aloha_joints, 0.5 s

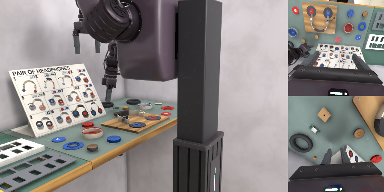R joints 94 53 -111 92 -62 4 78, 530 -273 73, 11 13 -99, -77 64 0, 29. L joints 147 -3 -124 91 -50 56 -172, 440 -58 341, 0 0 -100, 0 100 0, 110. Torso joints 785. Base. Camera -443 804 375, 55 -81 -20, -83 -56 -1
[2.567, -0.057, -2.156, 1.597, -0.868, 0.975, -3.001, 1.00, 1.639, 0.931, -1.935, 1.597, -1.089, 0.068, 1.366, 0.26, 0.785, 0.000, 0.000, 0.000]

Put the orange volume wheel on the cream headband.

[2.572, -0.055, -2.156, 1.597, -0.870, 0.980, -3.004, 1.00, 1.569, 0.705, -1.929, 1.108, -0.998, 0.175, 1.487, 0.26, 0.783, 0.000, 0.000, 0.000]
